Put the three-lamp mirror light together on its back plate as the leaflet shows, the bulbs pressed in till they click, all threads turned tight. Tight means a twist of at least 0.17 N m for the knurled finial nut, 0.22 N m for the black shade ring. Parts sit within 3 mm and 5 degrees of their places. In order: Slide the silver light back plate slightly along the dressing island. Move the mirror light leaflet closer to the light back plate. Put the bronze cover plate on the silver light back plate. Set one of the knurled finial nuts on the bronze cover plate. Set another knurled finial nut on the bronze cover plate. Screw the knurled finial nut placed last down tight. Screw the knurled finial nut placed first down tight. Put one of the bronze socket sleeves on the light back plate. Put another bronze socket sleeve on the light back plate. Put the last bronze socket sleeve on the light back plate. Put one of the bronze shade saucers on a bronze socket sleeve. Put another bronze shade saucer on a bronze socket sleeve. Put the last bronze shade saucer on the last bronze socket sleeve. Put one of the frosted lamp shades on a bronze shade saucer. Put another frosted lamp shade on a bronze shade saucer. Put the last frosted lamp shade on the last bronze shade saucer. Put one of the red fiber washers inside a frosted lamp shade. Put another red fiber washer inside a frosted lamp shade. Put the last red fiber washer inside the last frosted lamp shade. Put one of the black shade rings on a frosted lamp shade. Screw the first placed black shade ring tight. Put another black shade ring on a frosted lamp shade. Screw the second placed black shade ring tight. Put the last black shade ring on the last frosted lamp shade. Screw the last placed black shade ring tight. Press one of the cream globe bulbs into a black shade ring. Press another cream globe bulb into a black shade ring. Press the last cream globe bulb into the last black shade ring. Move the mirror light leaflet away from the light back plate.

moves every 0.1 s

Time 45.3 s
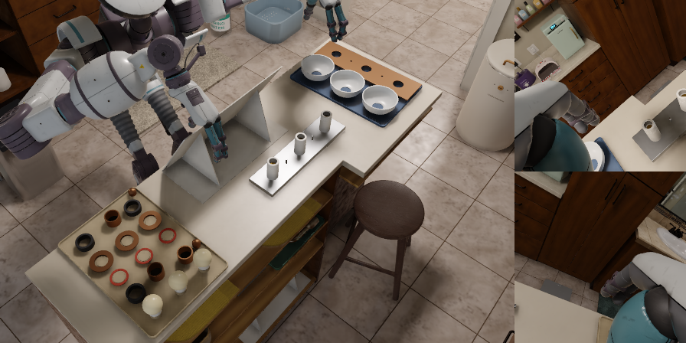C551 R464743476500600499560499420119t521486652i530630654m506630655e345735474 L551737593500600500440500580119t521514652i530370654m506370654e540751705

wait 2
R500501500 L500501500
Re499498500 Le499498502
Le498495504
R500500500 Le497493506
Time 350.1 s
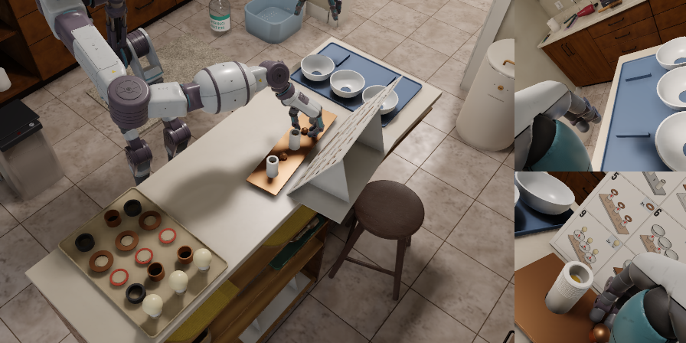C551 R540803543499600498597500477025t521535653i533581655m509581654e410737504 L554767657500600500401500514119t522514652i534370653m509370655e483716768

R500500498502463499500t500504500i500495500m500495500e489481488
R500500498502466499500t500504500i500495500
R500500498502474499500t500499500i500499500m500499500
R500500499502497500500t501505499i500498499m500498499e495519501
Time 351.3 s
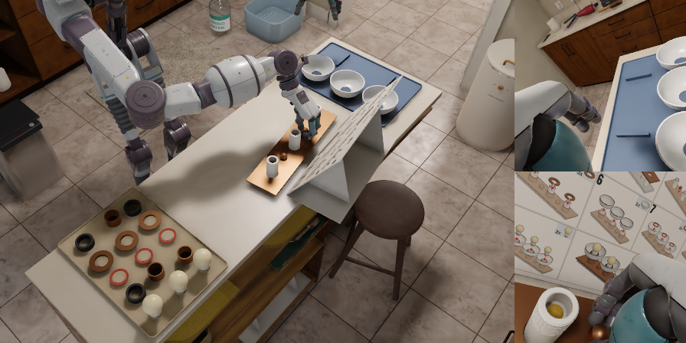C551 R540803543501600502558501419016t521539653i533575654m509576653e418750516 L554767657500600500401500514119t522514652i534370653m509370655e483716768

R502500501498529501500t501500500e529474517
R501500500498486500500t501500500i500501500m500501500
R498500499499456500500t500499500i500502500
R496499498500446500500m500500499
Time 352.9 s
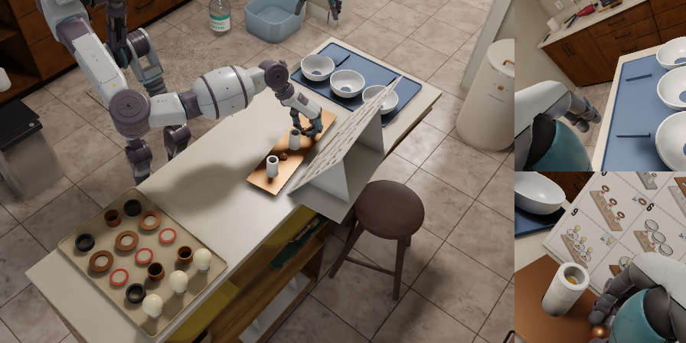C551 R540804543500600501589501455015t521541653i533576654m509577653e407752508 L554767657500600500401500514119t522514652i534370653m509370655e483716768

R502500501499553501500t502514496
R502500501499554501500t501507498i500497499m500498499e540494533
R502500501498554501500t500499500i500501500m500500501e547467529
R502500500497531501500m500501500e532459513
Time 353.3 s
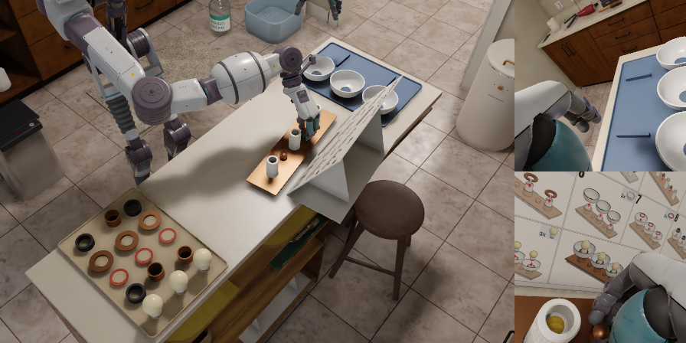C551 R540804543501600501536501407017t520539653i534576654m509578654e422750519 L555767657500600500401500514119t522514652i534370653m509370655e483716768

R501500500498490501500t501499500i500501500
R499500499500459501500i500501500m500500499
R497500498500447500500t500499500i500502500m500500499
R498500498501446499500t499498500
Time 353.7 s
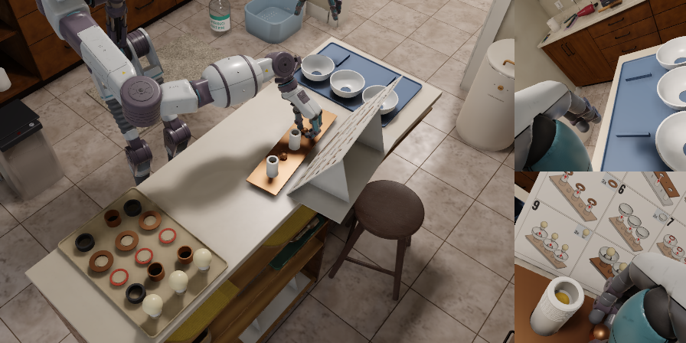C551 R540804543499600499579500439020t522538653i534578654m509579653e416743511 L554767657500600500401500514119t522514652i534370653m509370655e483716768

R499500499501450499500m500501500e469492473
R500500499502454499500m500501501e477486478
R500499499502459499500i500497501m500498502e485483484
R500499498502464499500m500497501
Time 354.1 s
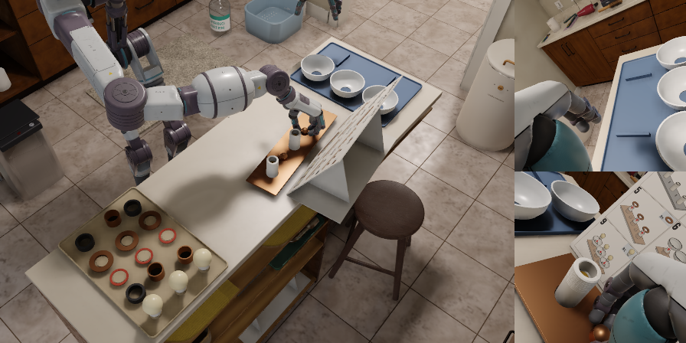C551 R540803543499600498600501498021t521537653i534577655m509579655e407738503 L555767657500600500401500514119t522514652i534370653m509370655e483716768

R500499498502468499500t500499500i500497500m500495500
R500500500502489499500t500504499m500498499e496513501
R500500501501516500500t501511498i499496498m499496498e495530506
R500501501501533500500t502517496i499493498m499494497
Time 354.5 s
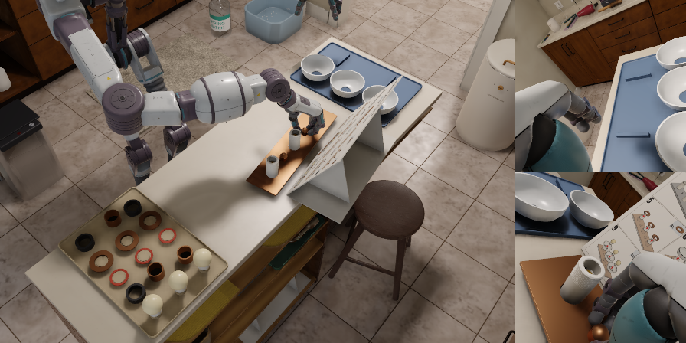C551 R539804543500600500600500501016t520539653i533575654m509577654e405742503 L555767657500600500401500514119t522514652i534370653m509370655e483716768

R501501501500540500500i499493498
R502500501499544500500i499493498m500493497
R502500501499547500500t502514496i499492498
R502500501499551500500
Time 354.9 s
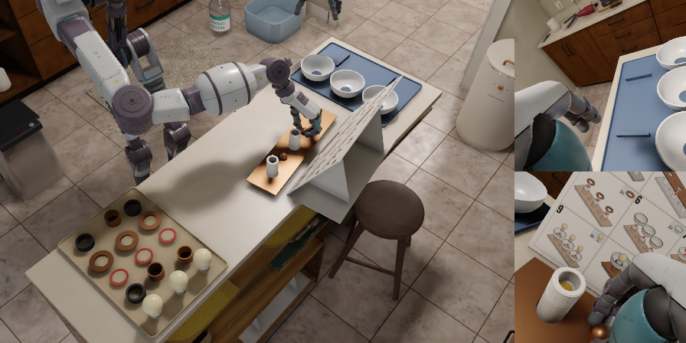C551 R540803543500600501582500442015t520540653i534574654m509576654e410749508 L554767657500600500401500514119t522514652i534370653m509370655e483716768

R502500500499555501500t501508498i499496499m500496499e538504535
R502500500498556501500t500501500i499500500m500499500e545490538
R502500501498536501500t501500500i500501500m500501500e533480524
R501500501498495501500t501500500i500502500
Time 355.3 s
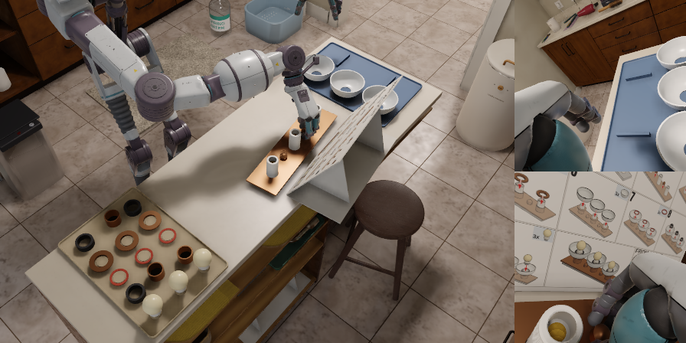C551 R540803543501600501536501407017t520539653i534575654m509578654e424748520 L555767657500600500401500514119t522514652i534370653m509370655e483716768

R499500499499462501500t501499500i500502500m500500499e476486470
R497500498500447500500i500502500m500500499
R498500498501446499500t499498500i500503500m500501500e464489466
R499500499501450499500t499498499m500502500
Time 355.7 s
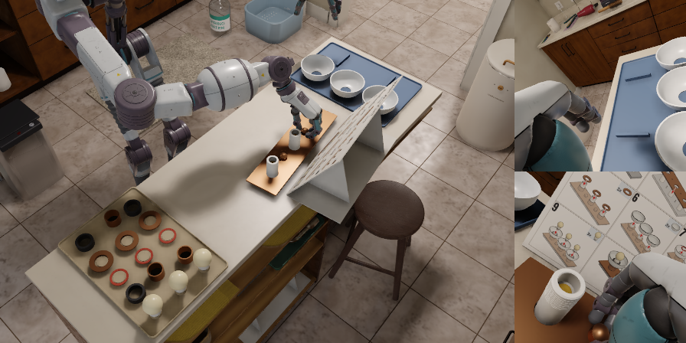C551 R540803543499600499588500453021t521537653i534578654m509579654e413743508 L554766657500600500401500514119t522514652i534370653m509370655e483716768

R500500500501454499500t500501500i500499500m500500501e477487479
R500501500502459499500t501504500i500497500m500497500e485484484
R500499499502463499500m500496501
R499499498502467499500t501500500i500501500m500501500
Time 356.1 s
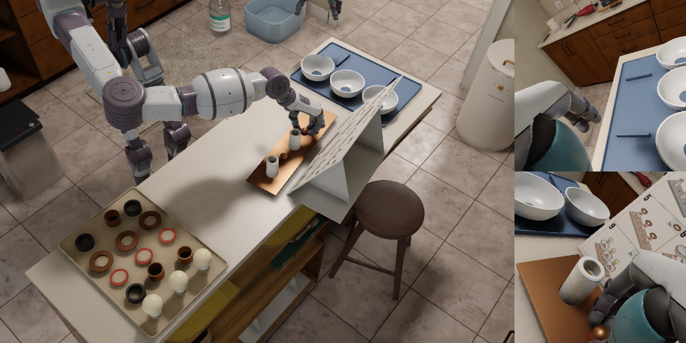C551 R540803543500600498600500509018t522538653i534576654m509578655e407736502 L555767657500600500401500514119t522514652i534370653m509370655e483716768

R500500499502487500500t500506498i499499499m500499499e496512500
R501500500502513500500t500512496i499495498m500495497e496530506
R501501502501531500500t500515496i499492498m500493498e497545514
R501500501500540500500m500494498e504540518
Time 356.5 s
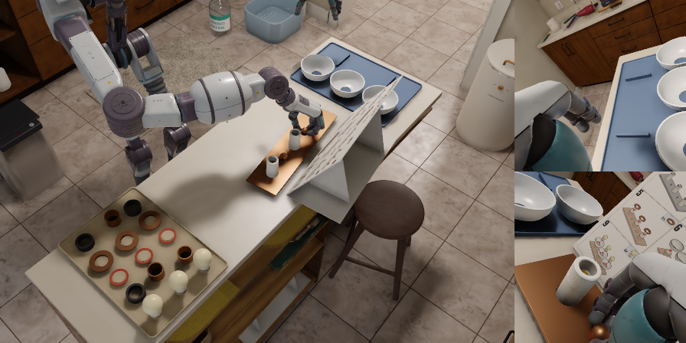C551 R539804543500600501599500489015t521540652i534575654m509577654e405747504 L554767657500600500401500514119t522514652i534370653m509370655e483716768

R502500501499545500500
R502500501499549501500t502514496m500493497
R502500500498552501500e532509530
R502500500498554501500t501508498i499497499m500496499e539495532
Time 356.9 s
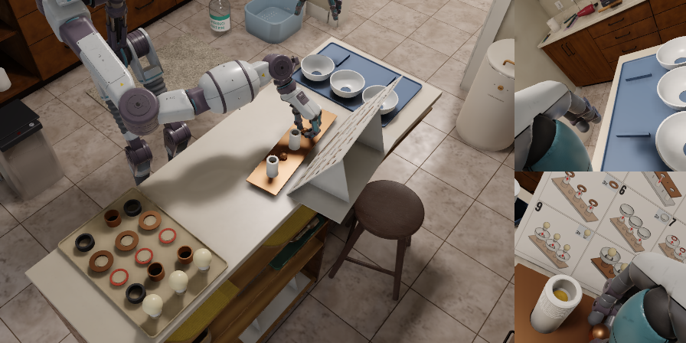C551 R540804543500600502576501435015t521540653i534575654m509577653e412755513 L554767657500600500401500514119t522514652i534370653m509370655e483716768

R502500501498555501500t500501500i500499500m499500500e546472530
R502500500498538501500t500499500i500501500m500501500e537460518
R501500500498498501500i500501500m500501500
R499500499499463501500t501499500i500502500
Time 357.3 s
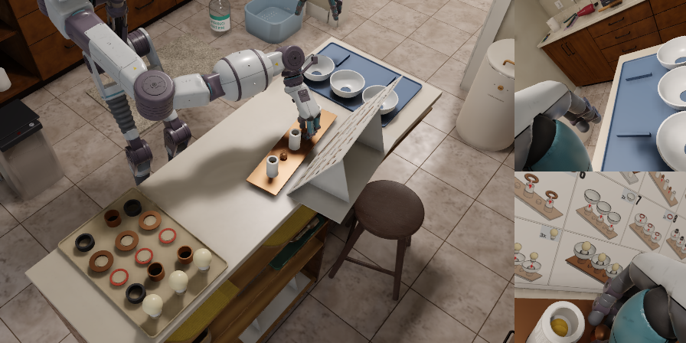C551 R541804543500600500548500412018t521539653i534576654m509579654e424745519 L555767658500600500401500514119t522514652i534370653m509370655e483716768

R497500498500448500500i500502500m500500499
R497500498501446499500t499498500i500502500m500501500e463492466
R499500499501449499500m500501500
R500500499501453499500e476489478
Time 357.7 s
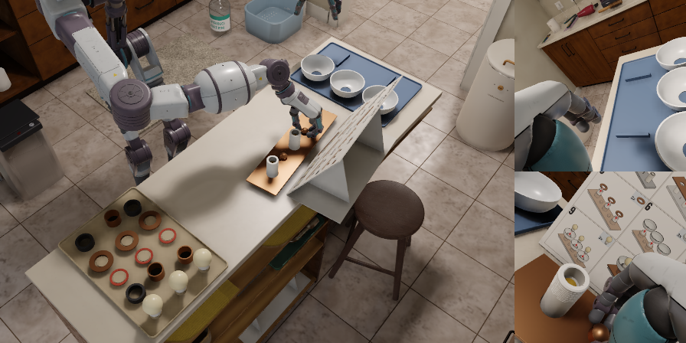C551 R540803543499600499591500460021t521537653i534578654m509580654e410741506 L554767657500600500401500514119t522514652i534370653m509370655e483716768

R500500499502459499500i500497501m500496501e485484484
R500499498502463499500t500499501
R500499498502466499500m500495500
R500501499502484500500t501504499i499499499m500499499e496510500
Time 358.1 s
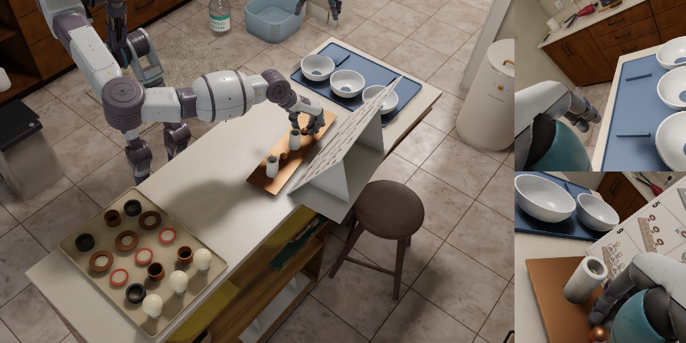C551 R540803543500600499598500517019t521536654i534575655m509577655e406737502 L554767657500600500401500514119t522514652i534370653m509370655e483716768

R500500500501511500500t501511497i499497498m500497498e496527505
R500501502501530500500t502516495i499494497m500495496e496544512
R501500501500539500500t502513496m500495497e502542517
R501500501499544500500t502513496m499494497
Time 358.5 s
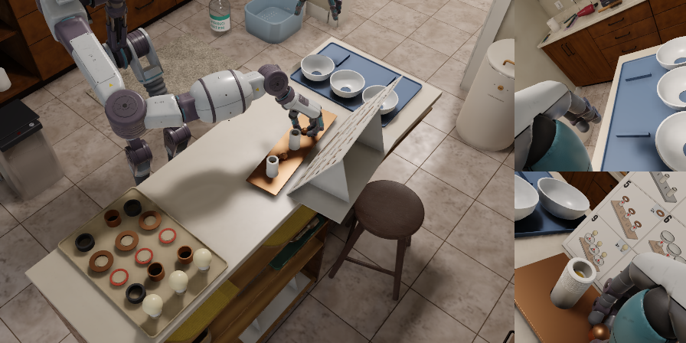C551 R539804543500600501597501476015t521540652i534575654m509577653e405751506 L554767657500600500401500514119t522514652i534370653m509370655e483716768

R502499501499549500500
R502499501499553500500i499494499e531509529
R502499501498554501500t502508498i499496499m500496499e539497532
R502500501498554502500t501501500i500499500m501500500e546473530
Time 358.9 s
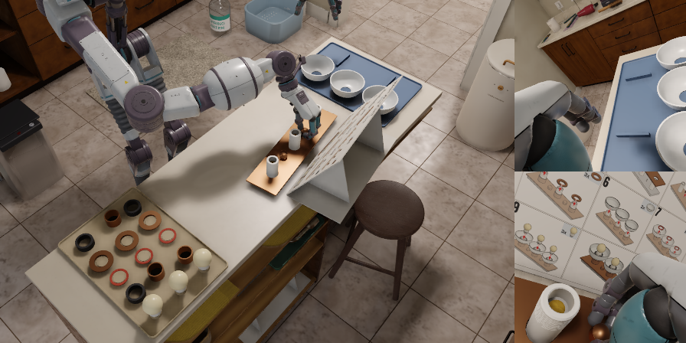C551 R540804543501600502556501417015t520540652i534574654m508577654e416755516 L554767657500600500401500514119t522514652i534370653m509370655e483716768

R502500500498548501500t501500500i500501500m500501500e544460526
R501499500498529501500t501499500i500502500
Rm500501500
hold
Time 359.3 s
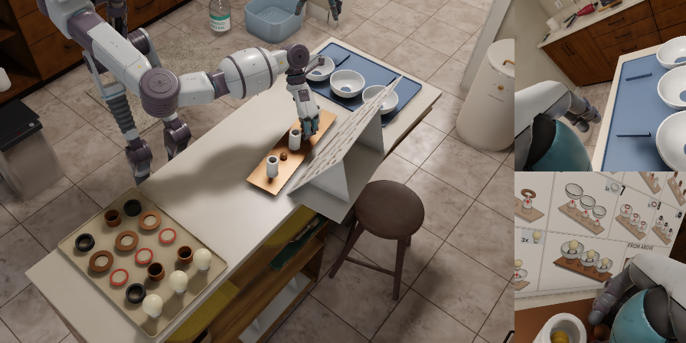C551 R540804543500600501524501403019t521538652i534576654m509579654e427746523 L555767657500600500401500514119t522514652i534370653m509370655e483716768

Ri500501500
hold
Rt499500500m500499500
hold
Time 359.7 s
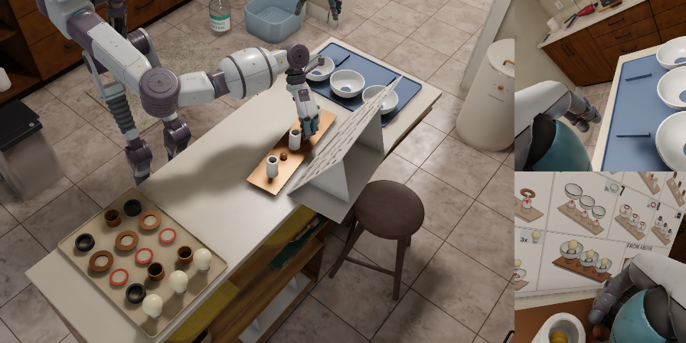C551 R540803543500600500524500403019t520538652i534577654m509579654e427745523 L555767657500600500401500514119t522514652i534370653m509370655e483716768

hold
hold
Rm500499499
hold
hold
Rt500501499
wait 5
Rt500500501
hold
hold
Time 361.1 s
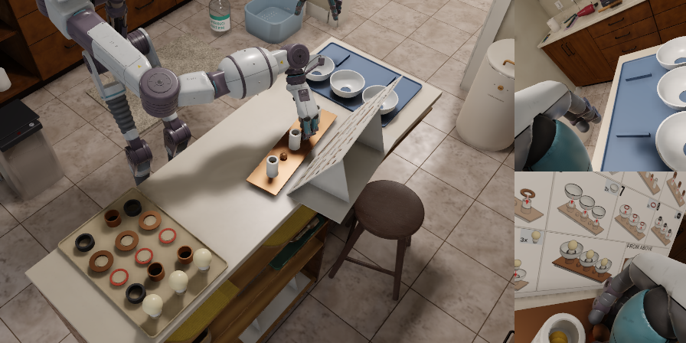C551 R540803543500600500524500403020t520538652i534577654m509579653e427745523 L555767657500600500401500514119t522514652i534370653m509370655e483716768

hold
hold
hold
Rt500500499
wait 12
R500500500500478500500e486492481
R500500500500457500500m500500501
R498500498500446499500t500501500m500499500e461488458
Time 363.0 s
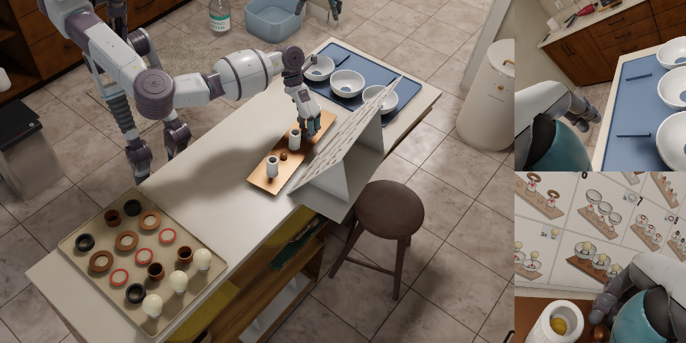C551 R541803543499600499551500414020t520537652i534577654m509579654e422743517 L555767657500600499401500514119t522514652i534370653m509370655e483716768

R497500499501445499500m500499500
R498499499502449499500e466490469
R499500499502453499500t500502500e475484475
R500500499502458499500t501496502i500499501m500501501e484476481
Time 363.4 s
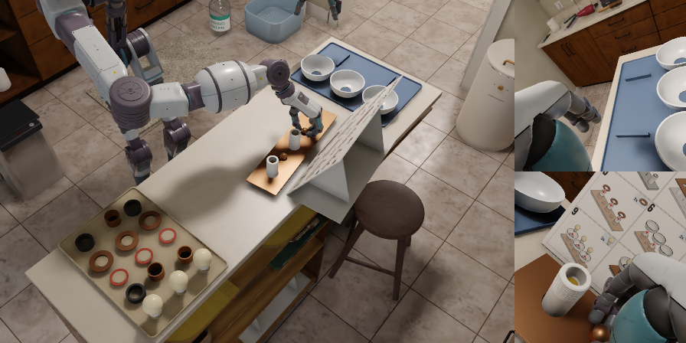C551 R540804543499600498592500462019t520538652i534577654m509579654e410737504 L554767657500600500401500514119t522514652i534370653m509370655e483716768

R500499499502463499500t501499501i500501501
R500499499502466499500t501507499i499498500m500496499e493491494
R500500498502474500500t502516496i499494498m500492497
R500500499502497500500t501516496i499493498m500492497e495517501
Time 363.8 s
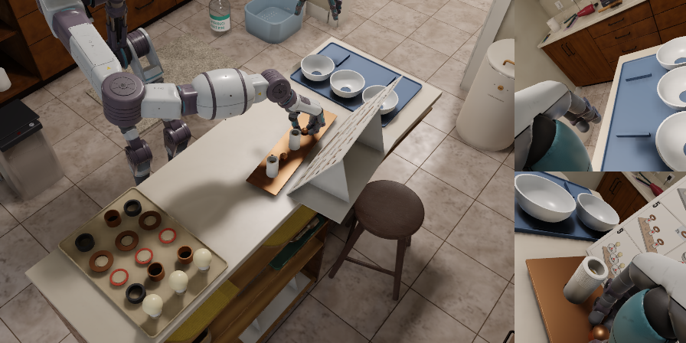C551 R540803543500600498599500516017t523539653i533575654m509577654e407732501 L554767657500600500401500514119t522514652i534370653m509370655e483716768

R501500500502521500500i499494498m500492498e494538506
R501500500501534500500e497547512
R501500500499540500500m499492497
R501501500499544500500
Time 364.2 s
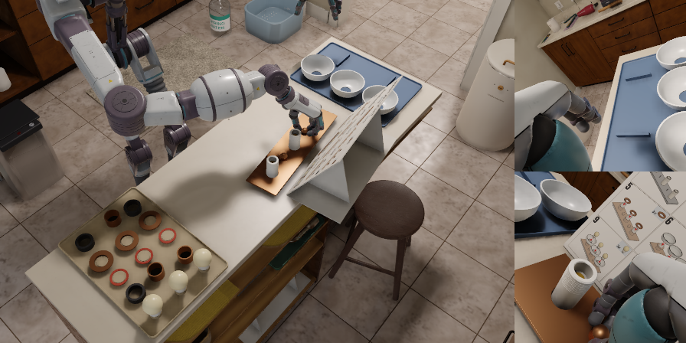C551 R540803543500600501599500485015t522540653i533574654m509577654e406747505 L554767657500600500401500514119t522514652i534370653m509370655e483716768

R501500500499549500500
R502500500499553501500
R502501500498555501500t500506498i500498499m500496499e541499535
R501500500498555501500t500501500i500501500m500500501e546481535
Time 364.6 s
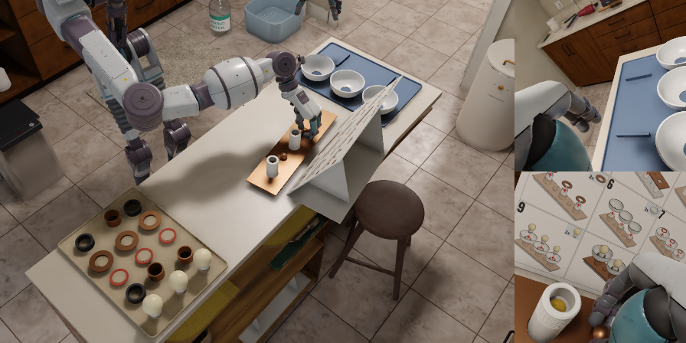C551 R540804543500600502558501419015t522540653i533574653m508577654e418751516 L554767657500600500401500514119t522514652i534370653m509370655e483716768

R500500500498529501500t500499500m500501500e527472515
R500500500498487501500i500501500
R498501499499456501500t500499500i500501500m500500499
R497500498500446500500t500498500i500502500m500501500
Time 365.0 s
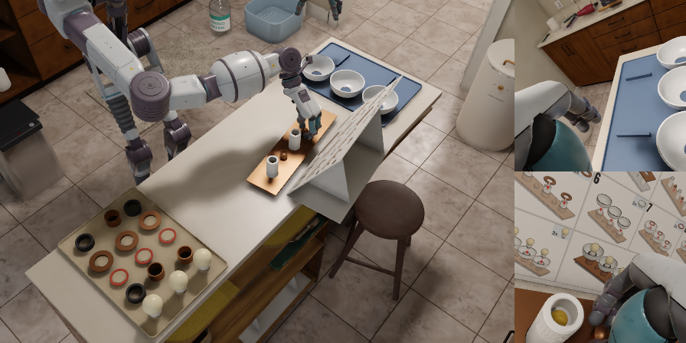C551 R540804543499600499560500420018t523539653i533575654m508579654e419743514 L555767657500600500401500514119t522514652i534370653m509370655e483716768

R497500498501447499500i500502500m500502500
R499500499502451499500t499498500e470494474
R500500500502454499500t499502500i500503501m501498500e478487480
R500500499502460499500t499504500m501495500e486484485
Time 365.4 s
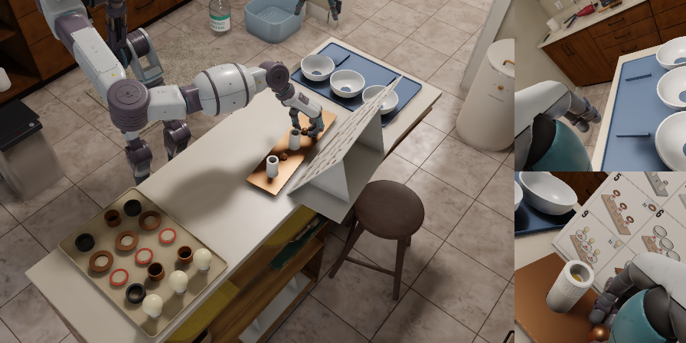C551 R540804543499600498596501471022t522537653i533577654m508581654e408739504 L554767657500600500401500514119t522514652i534370653m509370655e483716768

R500499498502465499500
R500500498502470499500t500503499i500499499m500499499
R500500499502491499500t500509498i500495499m499497498e496515502
R501500501501517500500t501515495i499493498m499495497e495534508
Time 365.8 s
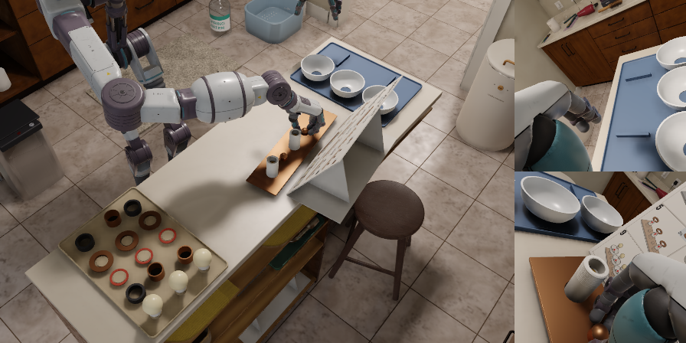C551 R539803542500600499599500516018t522539653i533578654m509577654e406739502 L554767657500600500401500514119t522514652i534370653m509370655e483716768

R501500502501533500500i499494499m499495498e498547515
R502500501500541500500t501515496i499494499m500493498
R502500501499546500500
R502500501499550500500
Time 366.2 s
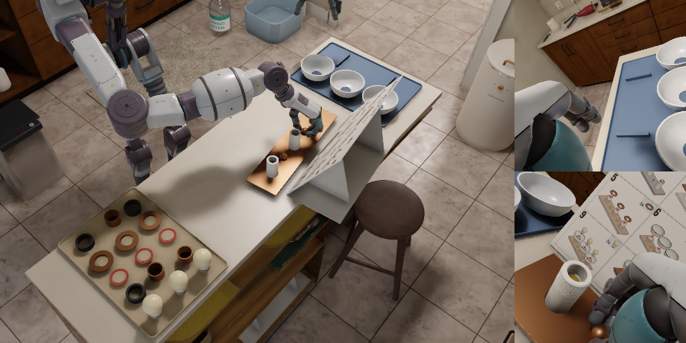C551 R539803543500600501596500471016t522540653i533576654m509577654e407752508 L554767657500600500401500514119t522514652i534370653m509370655e483716768

R503500501499553501500t501514496m500494498
R503501501499555501500t501507498i500498499m500497499e541494533
R502501501498555501500t501500500i500501500m499500500e548467530
R502500500497531501500t501500500m500501500e532459513
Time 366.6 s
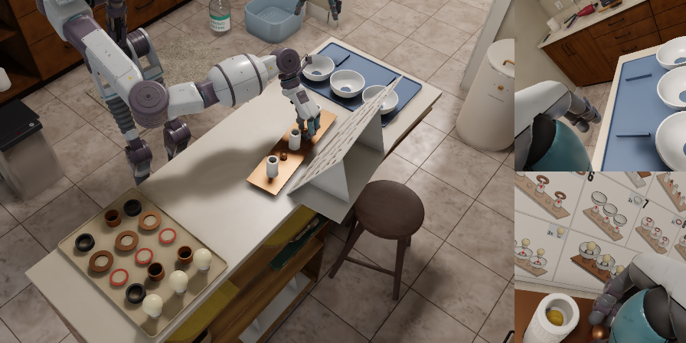C551 R540804543501600502542501409017t521539653i533576654m509577654e422750519 L554767657500600500401500514119t522514652i534370653m509370655e483716768

R501500500498490501500t501499500i500501500
R499501499500458501500i500502500m500500499
R497500498500446500500t500498500m500500499
R497500498501447499500t498498500i500502500m500501500
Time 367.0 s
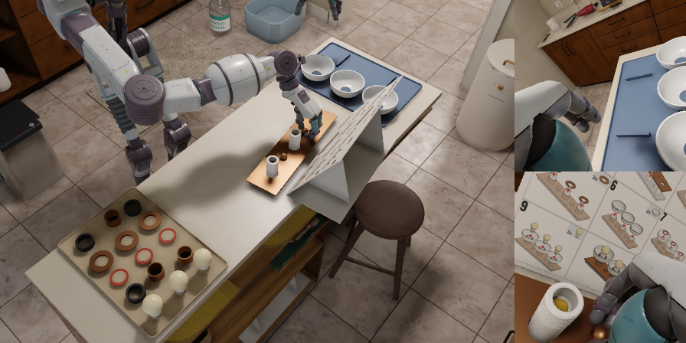C551 R540803543499600499574500432020t523538653i533578654m509579654e416743511 L554767657500600500401500514119t522514652i534370653m509370655e483716768

R499500499501450499500t498498500e469493473
R500500500502454499500i500499500m500499500e478486479
R500500499502459499500i500497500m500496500e486483485
R500500498502464499500t500499500
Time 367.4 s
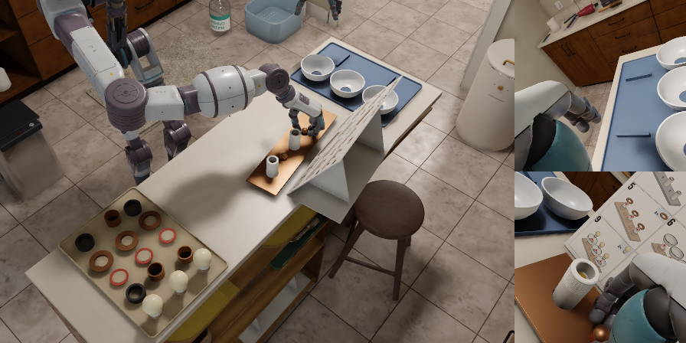C551 R540804543499600498600501492021t521537653i533577654m509578654e407738503 L555767657500600500401500514119t522514652i534370653m509370655e483716768

R500499498502468499500t500501500i500501500m500501500
R500500500502489499500t501508499i500499500m500499499e496513501
R500500501501516500500t501514497i499496499m500496498e495530506
R500501502501533500500t501516495i499494498m500494497e499532510
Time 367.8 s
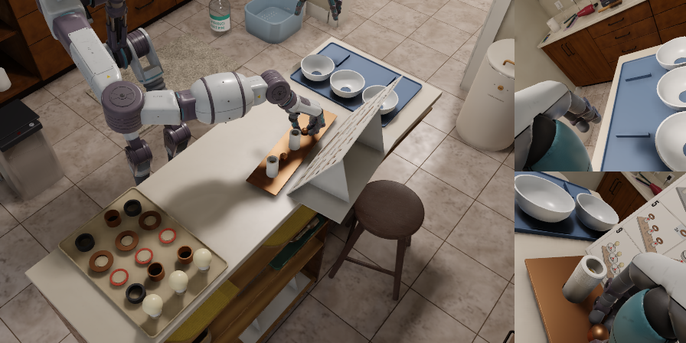C551 R540804542500600499599500513018t521539653i533577654m509577654e405742503 L555767657500600500401500514119t522514652i534370653m509370655e483716768

R501500501500540500500t502514496i499494498m500494498
R502500501499544500500t503514496i499493498m500493498
R502500501499547500500
R503500501499551500500e532509528
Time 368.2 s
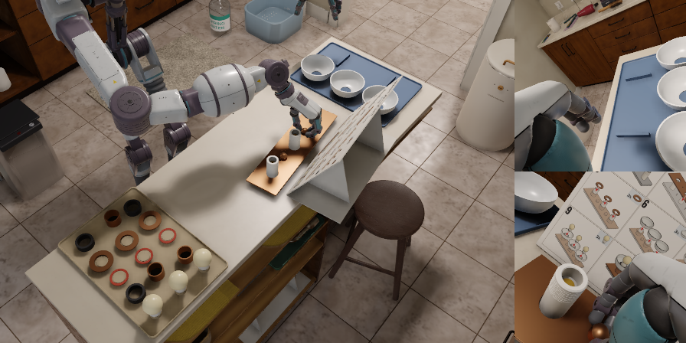C551 R539804543500600501586500450015t521540652i533576654m509576654e410750509 L554767657500600500401500514119t522514652i534370653m509370655e483716768

R503500501499555501500t501508498i499496499m500496499e540501534
R502500501498556501500t500501500i500500499m500500499e546485537
R502500501498536501500t500500499i500501500m500501500e534474523
R501500500498495501500t501500500i500501500m500501500
